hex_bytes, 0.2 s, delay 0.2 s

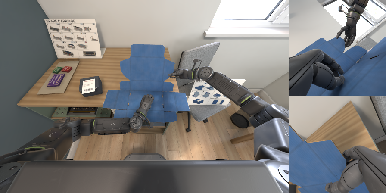R 155 416 473, -97 23 -1, 11 48 87, 48, tips 12 9 105, 17 70 105, 4 70 105, -10 70 102, -23 72 92. L 46 523 343, 33 64 70, -27 77 -58, 3, tips 13 -33 103, 18 -48 106, 4 -48 105, -10 -49 102, -23 -51 92. Base. Head 0 54. Camera 1340, 0 81 58, 100 0 0

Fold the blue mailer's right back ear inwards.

7E084675A7F48068416A280080080080080080080080080080080080080080080080080080080080080091A800800800800800800800800800800800800800800800800800800800800
